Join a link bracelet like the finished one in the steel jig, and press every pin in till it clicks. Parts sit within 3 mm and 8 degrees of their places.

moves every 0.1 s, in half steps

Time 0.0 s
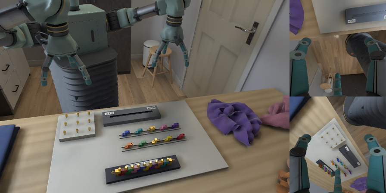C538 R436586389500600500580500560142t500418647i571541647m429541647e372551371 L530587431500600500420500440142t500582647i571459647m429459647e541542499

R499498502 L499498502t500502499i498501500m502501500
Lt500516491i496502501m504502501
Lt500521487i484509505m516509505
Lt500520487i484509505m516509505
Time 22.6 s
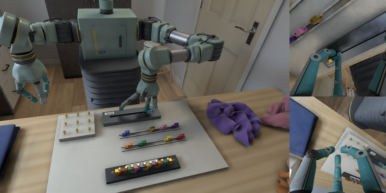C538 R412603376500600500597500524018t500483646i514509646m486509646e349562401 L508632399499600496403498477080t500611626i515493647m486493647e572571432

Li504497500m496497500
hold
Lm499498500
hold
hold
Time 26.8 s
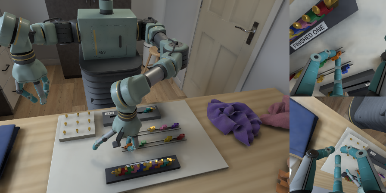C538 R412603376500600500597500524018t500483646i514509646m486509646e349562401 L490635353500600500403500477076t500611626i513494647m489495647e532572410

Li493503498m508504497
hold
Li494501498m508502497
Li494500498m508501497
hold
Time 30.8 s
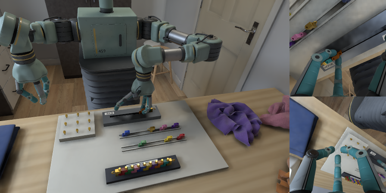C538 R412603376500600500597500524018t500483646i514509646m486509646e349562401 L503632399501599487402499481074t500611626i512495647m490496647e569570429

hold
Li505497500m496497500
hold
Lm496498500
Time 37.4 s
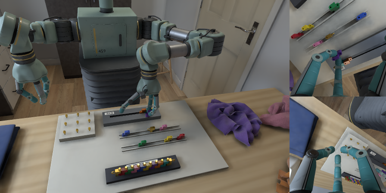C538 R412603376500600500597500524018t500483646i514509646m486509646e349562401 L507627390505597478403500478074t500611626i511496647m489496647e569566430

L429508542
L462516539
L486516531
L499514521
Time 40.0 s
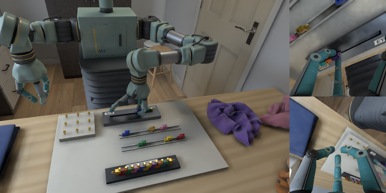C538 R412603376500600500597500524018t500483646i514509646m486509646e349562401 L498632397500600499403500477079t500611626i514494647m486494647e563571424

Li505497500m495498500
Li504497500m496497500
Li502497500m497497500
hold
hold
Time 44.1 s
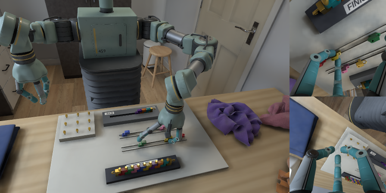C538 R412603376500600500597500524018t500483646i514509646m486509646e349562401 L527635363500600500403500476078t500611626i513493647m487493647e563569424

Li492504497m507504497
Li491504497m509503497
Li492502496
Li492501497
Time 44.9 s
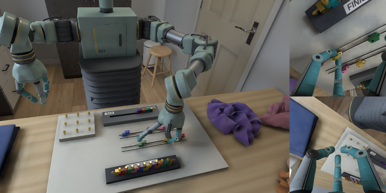C538 R412603376500600500597500524018t500483646i514509646m486509646e349562401 L527635363500600500403500476074t500611626i511496647m489496647e563569424

L460438538482500496500e521476518
L430456568482500497500
L405476588482500497500
L395488599482500497500
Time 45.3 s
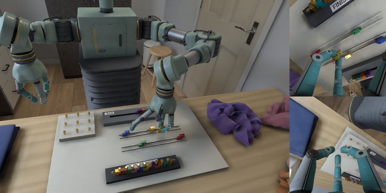C538 R412603376500600500597500524018t500483646i514509646m486509646e349562401 L519627370502599490403499476074t500611626i511496647m489496647e566566427

L391496602482500497500
L389498602482500497500
L396500596
L408502587492500499500
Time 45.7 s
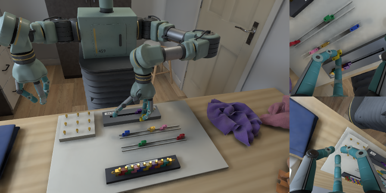C538 R412603376500600500597500524018t500483646i514509646m486509646e349562401 L501626385504598480403499477074t500611626i511496647m489496647e564565425

L439508571
L466516556
L490518539
L499514525502500501500
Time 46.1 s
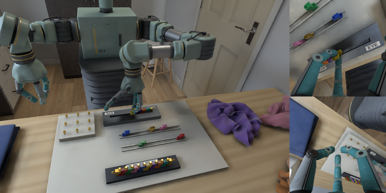C538 R412603376500600500597500524018t500483646i514509646m486509646e349562401 L493629395504598479403499477074t500611626i511496647m489496647e560566422

hold
hold
hold
hold
hold
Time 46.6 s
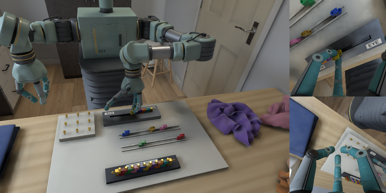C538 R412603376500600500597500524018t500483646i514509646m486509646e349562401 L493630396504598479403499477074t500611626i511496647m489496647e560567422

hold
L503500503
L502500505502502501500
L501504509
L500506511504500501500
L500506504513500505500
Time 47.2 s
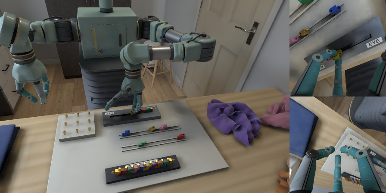C538 R412603376500600500597500524018t500483646i514509646m486509646e349562401 L493631397503598481403499477074t500611626i511496647m489496647e560568422

L501506496523500507500
L503504491531500507500
L503504491533500508500
L502502494523500507500
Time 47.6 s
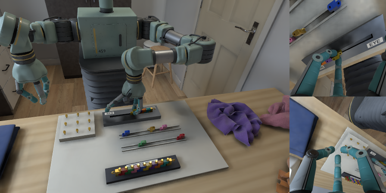C538 R412603376500600500597500524018t500483646i514509646m486509646e349562401 L494632396500600497403499477074t500611626i511496647m489496647e560570422

L501500498513500505500
hold
hold
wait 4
L504498501
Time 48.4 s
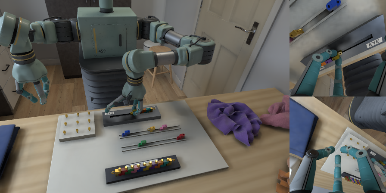C538 R412603376500600500597500524018t500483646i514509646m486509646e349562401 L494632396498600500403498477074t500611626i511496647m489496647e560571422

hold
hold
L503498503
hold
hold
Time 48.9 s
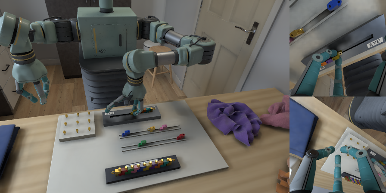C538 R412603376500600500597500524018t500483646i514509646m486509646e349562401 L494632396498600500403498477074t500611626i511496647m489496647e560571422

hold
Li504497500m496497500
hold
Li504497500m496497500
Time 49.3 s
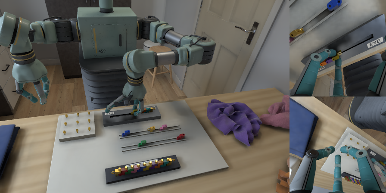C538 R412603376500600500597500524018t500483646i514509646m486509646e349562401 L494632396498600500403498477079t500611626i514494647m486494647e560571422

Li504497499m496497499
Li504497500m496497500
Lm497497500
Li501498500
hold
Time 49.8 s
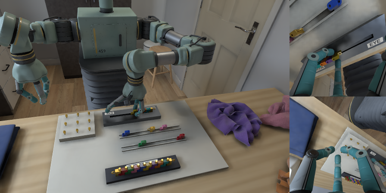C538 R412603376500600500597500524018t500483646i514509646m486509646e349562401 L494632396498600500403498477086t500611626i518490647m482490647e560571422

hold
L498470493
L494448476501500498500e480470490
L483446438499500497500e457468478
L472466404
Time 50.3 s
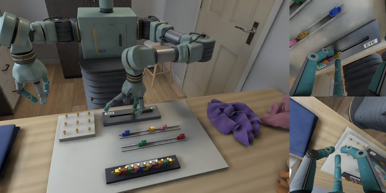C538 R412603376500600500597500524018t500483646i514509646m486509646e349562401 L493627392499600500403499477086t500611626i518490647m482490647e558567421

L464486378
L466500374499502497500
L472510398
L482516429
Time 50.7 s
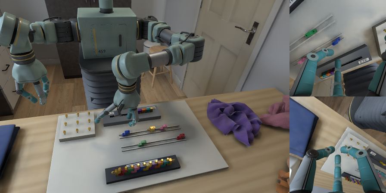C538 R412603376500600500597500524018t500483646i514509646m486509646e349562401 L488626373500600501403500477086t500611626i518490647m482490647e545565415

L491516460
L498512482
hold
hold
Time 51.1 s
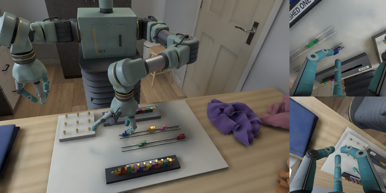C538 R412603376500600500597500524018t500483646i514509646m486509646e349562401 L486628368500600500403500478086t500611626i518490647m482490647e541567413

L501500503
hold
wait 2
L499514504
L499530504500498500500
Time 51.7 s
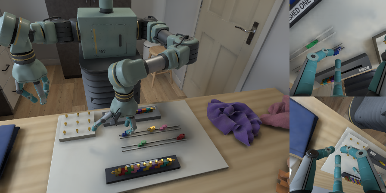C538 R412603376500600500597500524018t500483646i514509646m486509646e349562401 L486629368500600500403500478086t500611626i518490647m482490647e541567413

L498536506
L499532504
hold
L501510503
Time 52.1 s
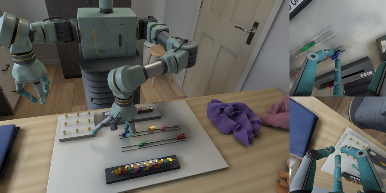C538 R412603376500600500597500524018t500483646i514509646m486509646e349562401 L486635368500600500403500477086t500611626i518490647m482490647e541571413

hold
hold
hold
hold
Li496502500m505502500
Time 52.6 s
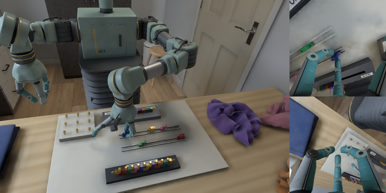C538 R412603376500600500597500524018t500483646i514509646m486509646e349562401 L486635368500600500403500477086t500611626i518490647m482490647e541571413

hold
Li495503500m505503500
Li495503500m506504499
Li494503499m506504498
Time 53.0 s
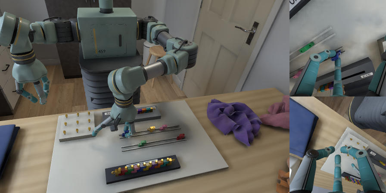C538 R412603376500600500597500524018t500483646i514509646m486509646e349562401 L486635368500600500403500477077t500611626i512493647m488494647e541571413

Li493504498m507504498
Li492504497m508503497
Li493502497
Lm507501497
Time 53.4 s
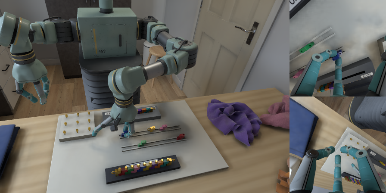C538 R412603376500600500597500524018t500483646i514509646m486509646e349562401 L486635368500600500403500477074t500611626i511496647m489496647e541571413

hold
hold
L500476504492502499500
L500456511482502496500
L504444536476504495500
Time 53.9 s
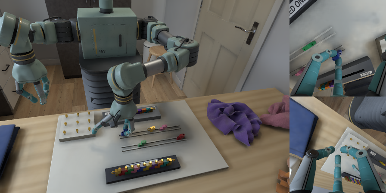C538 R412603376500600500597500524018t500483646i514509646m486509646e349562401 L486632369502600495403500477074t500611626i511496647m489496647e542569413

L508448565472504494500
L511464592472504494500
L511482607475504493500e553490524
L511494607482502496500
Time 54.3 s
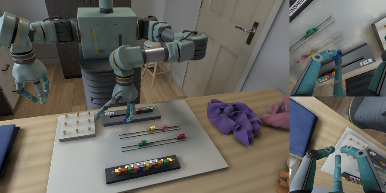C538 R412603376500600500597500524018t500483646i514509646m486509646e349562401 L487626382505598480402501480074t500611626i511496647m489496647e550564417

L511500596491502497500
L509510578
L506518558
L504518540
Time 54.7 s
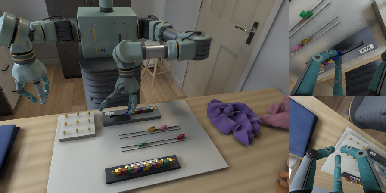C538 R412603376500600500597500524018t500483646i514509646m486509646e349562401 L488628393506597477402501480074t500611626i511496647m489496647e554565419

L502514524
L501506513
hold
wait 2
L501498503
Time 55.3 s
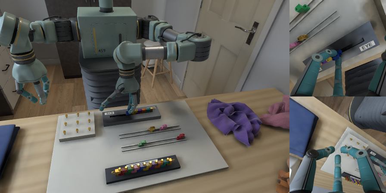C538 R412603376500600500597500524018t500483646i514509646m486509646e349562401 L489630395506597478402502480074t500611626i511496647m489496647e554566419

L502500505502498501500
L502502507
L501504509
L500506506507498503500
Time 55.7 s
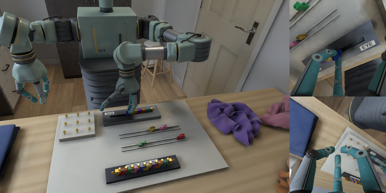C538 R412603376500600500597500524018t500483646i514509646m486509646e349562401 L489630396506598479402502479074t500611626i511496647m489496647e554567419

L502506501518498504500
L503504493527500508500
L504504489533500508500
L503504491529500509500
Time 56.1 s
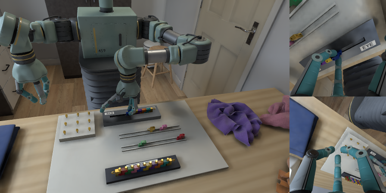C538 R412603376500600500597500524018t500483646i514509646m486509646e349562401 L489632395503600493402501479074t500611626i511496647m489496647e555569419

hold
hold
hold
hold
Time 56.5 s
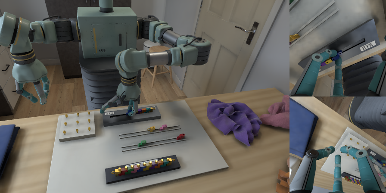C538 R412603376500600500597500524018t500483646i514509646m486509646e349562401 L489632395501600498402500479074t500611626i511496647m489496647e555570419

hold
Li504497500m496497500
hold
Li504498500m496498500
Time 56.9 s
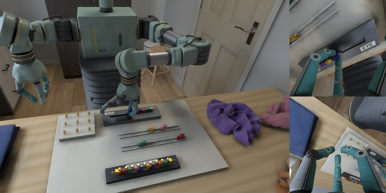C538 R412603376500600500597500524018t500483646i514509646m486509646e349562401 L489632395501600498402500479079t500611626i514493647m486494647e555570419

Li505497499m496497499
Li504497500m496497500
Lm497497500
Li501498500
Li500499500
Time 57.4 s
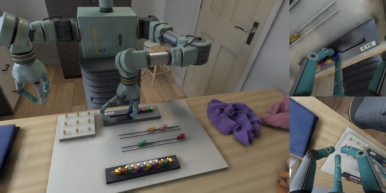C538 R412603376500600500597500524018t500483646i514509646m486509646e349562401 L489632395501600498402500479086t500611626i518490646m482490646e555570419

Lm500499500
Lm500499500
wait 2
L509470499
L522446491502498501500
L557446474
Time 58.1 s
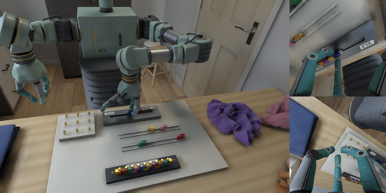C538 R412603376500600500597500524018t500483646i514509646m486509646e349562401 L490628394501600499402500479086t500611626i518490646m482490647e555568419

L591464457
L619486444
L630496438500498500500
L630500438
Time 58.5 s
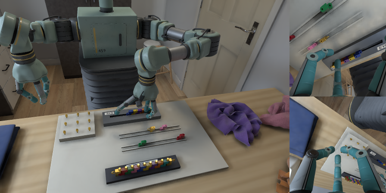C538 R412603376500600500597500524018t500483646i514509646m486509646e349562401 L508625385500600500403500478086t500611626i518490646m482490647e564564425

L620502442500498500500
L596510455
L567518469
L538518484
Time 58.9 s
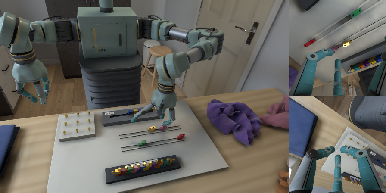C538 R412603376500600500597500524018t500483646i514509646m486509646e349562401 L522627378500600500403500477086t500611626i518490646m482490647e570564430

L517512494500500500500
hold
hold
L501500503
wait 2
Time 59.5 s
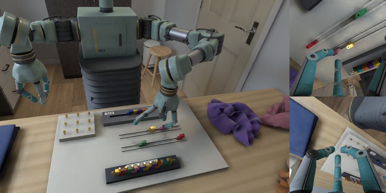C538 R412603376500600500597500524018t500483646i514509646m486509646e349562401 L524629377500600500403500477086t500611626i518490646m482490647e570565430

hold
L502514505
L502530505
L502536505
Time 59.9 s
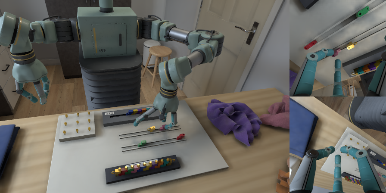C538 R412603376500600500597500524018t500483646i514509646m486509646e349562401 L524631377500600500403500477086t500611626i518490646m482490647e570566430

L502532505
L501520503
hold
hold
